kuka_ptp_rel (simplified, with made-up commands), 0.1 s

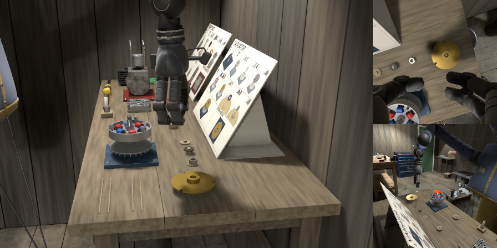R joints 127 33 -126 113 -65 19 -96, 727 -184 153, 7 0 -100, -15 -99 -1, 37, tips 0 -31 159, 15 29 160, -15 29 160. Torso joints 571. Base. Camera 826 -1051 456, -8 94 -34, 100 9 0

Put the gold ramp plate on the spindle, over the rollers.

PTP_REL {A1 -1.30, A2 0.09, A3 -0.81, A4 -1.94, A5 0.16, A6 0.08, A7 -1.58}
GRIP(36.9)
